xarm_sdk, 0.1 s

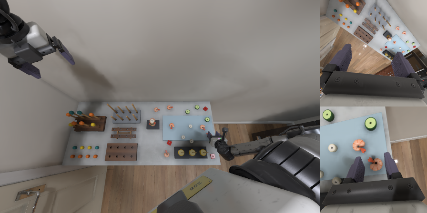R 117 -414 75, 58 -33 -74, -50 -87 0, 47. L 593 134 637, 0 0 -100, 0 -100 0, 94. Base. Head -30 69. Camera 208 -28 925, 31 -18 -93, -50 -86 0
right.set_servo_cartesian([117.0, -413.9, 75.1, -179.9, -42.3, -29.9])
right.set_gripper_position(429)
left.set_servo_cartesian([592.8, 133.6, 636.8, 180.0, 0.0, 0.0])
left.set_gripper_position(850)
base.move(0.0, 0.0, 0.0)
head.move(-30.1, 68.7)

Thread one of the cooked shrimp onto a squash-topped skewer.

right.set_servo_cartesian([117.0, -413.9, 63.4, -179.9, -42.3, -29.9])
base.move(-0.2, 0.1, 0.0)
